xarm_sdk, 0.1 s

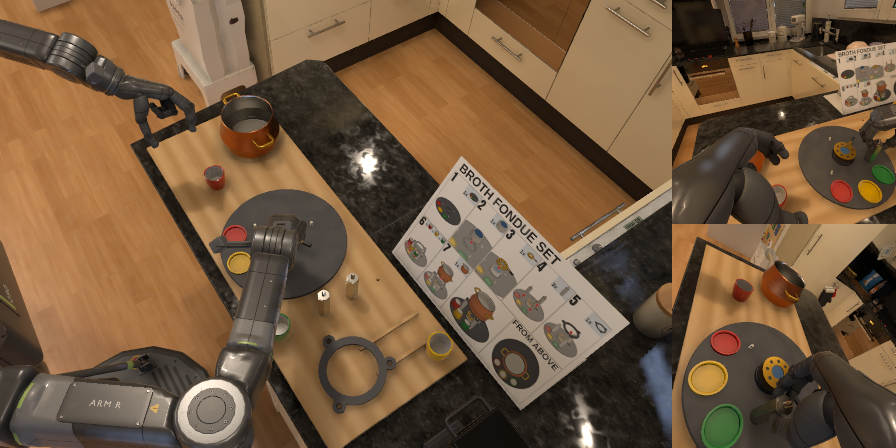R 520 -117 103, 0 0 -100, 57 82 0, 17, tips 15 30 124, 24 62 125, 6 63 125, -10 40 59, -21 41 53. L 442 169 245, 0 -53 -85, -100 0 0, 66, tips 15 -7 125, 24 -87 126, 6 -87 125, -10 -40 66, -22 -39 59. Base. Camera 310 -640 1074, 30 45 -84, 84 -55 0
right.set_servo_cartesian([519.5, -116.8, 103.1, -180.0, 0.1, 145.1])
right.set_gripper_position(153)
right.move_thumb(15.0, 30.1, 124.1)
right.move_index(23.8, 61.7, 125.3)
right.move_middle(5.9, 62.9, 124.6)
right.move_ring(-9.8, 40.4, 58.9)
right.move_little(-21.2, 40.8, 53.1)
left.set_servo_cartesian([441.6, 169.2, 245.2, 179.9, -32.0, -89.9])
left.set_gripper_position(582)
left.move_thumb(15.2, -6.5, 124.6)
left.move_index(23.6, -87.2, 125.5)
left.move_middle(6.1, -87.3, 125.0)
left.move_ring(-9.8, -39.9, 66.0)
left.move_little(-21.5, -39.0, 59.4)
base.move(0.0, 0.0, 0.0)

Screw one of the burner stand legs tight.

right.set_servo_cartesian([519.9, -117.0, 103.0, -179.9, 0.1, 127.6])
right.set_gripper_position(23)
right.move_thumb(16.0, 38.1, 122.1)
right.move_index(22.8, 55.7, 123.3)
right.move_middle(5.6, 58.2, 122.9)
right.move_ring(-9.9, 41.1, 57.5)
right.move_little(-21.2, 41.8, 51.1)
left.set_servo_cartesian([441.6, 169.3, 245.8, 180.0, -32.0, -89.9])
left.set_gripper_position(585)
left.move_thumb(15.4, -6.2, 124.6)
left.move_index(23.5, -87.6, 125.5)
left.move_middle(6.1, -87.1, 125.3)
left.move_ring(-9.8, -39.9, 66.1)
left.move_little(-21.4, -39.0, 59.5)
base.move(0.1, 0.0, 0.0)
